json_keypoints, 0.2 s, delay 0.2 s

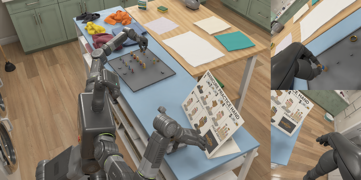R 412 -399 323, 0 0 -100, 100 0 0, 96, tips 15 -12 123, 21 106 124, 4 106 125, -13 107 122, -28 104 102. L 515 727 61, 7 2 -100, -95 -29 -7, 0, tips 15 -35 124, 16 -56 126, 7 -44 74, -10 -40 66, -22 -39 60. Base. Camera 90 -1026 1296, 14 72 -68, 97 -23 -5
{"right": {"points": [411.3, -398.8, 442.7, 353.6, -398.7, 322.5, 469.6, -398.7, 322.8], "thumb": [15.0, -12.0, 123.1], "index": [21.1, 105.6, 124.2], "middle": [4.0, 106.3, 125.3], "ring": [-12.5, 106.7, 121.6], "little": [-28.1, 104.4, 102.2]}, "left": {"points": [507.1, 725.4, 180.7, 505.8, 724.6, 60.3, 524.9, 730.4, 61.7], "thumb": [15.0, -35.2, 124.4], "index": [16.3, -55.8, 126.0], "middle": [6.6, -43.8, 74.1], "ring": [-10.3, -40.4, 65.7], "little": [-21.6, -38.9, 59.5]}, "base": [0.0, 0.0, 0.000]}

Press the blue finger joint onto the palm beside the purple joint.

{"right": {"points": [411.5, -398.9, 442.6, 353.8, -398.5, 322.5, 469.8, -398.5, 322.8]}, "left": {"points": [506.8, 725.2, 189.5, 505.3, 724.3, 69.1, 524.4, 730.1, 70.5], "thumb": [16.4, -43.6, 121.5], "index": [17.7, -47.3, 122.4], "middle": [6.6, -43.9, 69.8], "ring": [-10.2, -40.3, 61.4], "little": [-20.4, -38.9, 56.3]}, "base": [0.0, -0.1, 0.000]}
